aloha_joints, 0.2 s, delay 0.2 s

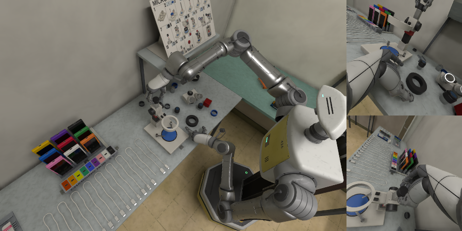R joints 102 49 -87 93 95 -47 22, 737 -39 268, 3 2 -100, 70 72 3, 30, tips 15 27 135, 26 73 136, 7 74 136, -11 43 71. L joints 14 12 -61 123 -30 -72 118, 495 -88 49, 40 -77 -50, -89 -46 -1, 64, tips 10 4 134, 16 -106 135, 7 -47 80, -11 -44 71. Torso joints 684. Base. Camera 501 491 995, 13 -54 -83, -94 -34 7
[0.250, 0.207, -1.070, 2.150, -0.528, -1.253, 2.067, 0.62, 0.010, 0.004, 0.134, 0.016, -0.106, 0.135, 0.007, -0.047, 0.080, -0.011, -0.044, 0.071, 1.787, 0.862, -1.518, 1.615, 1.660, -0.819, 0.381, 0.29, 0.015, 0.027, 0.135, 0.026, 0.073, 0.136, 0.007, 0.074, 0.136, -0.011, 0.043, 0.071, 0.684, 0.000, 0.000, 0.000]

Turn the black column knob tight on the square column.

[0.250, 0.207, -1.070, 2.151, -0.528, -1.253, 2.067, 0.62, 0.010, 0.004, 0.134, 0.016, -0.106, 0.136, 0.007, -0.047, 0.080, -0.011, -0.043, 0.071, 1.821, 0.863, -1.583, 1.670, 1.511, -0.826, 0.669, 0.13, 0.016, 0.043, 0.130, 0.025, 0.068, 0.134, 0.007, 0.066, 0.133, -0.011, 0.044, 0.067, 0.684, 0.000, 0.000, 0.000]
